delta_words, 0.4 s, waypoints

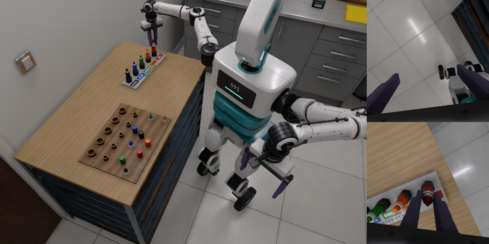R -185 1024 1496, -1 100 0, 85 0 52, 25. L 272 821 410, 0 100 0, -67 0 74, 128. Base. Camera 1129, 1 78 63, 100 -1 0

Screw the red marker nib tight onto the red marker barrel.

R right 0 cw 53 close 5 L right 1 B500500500
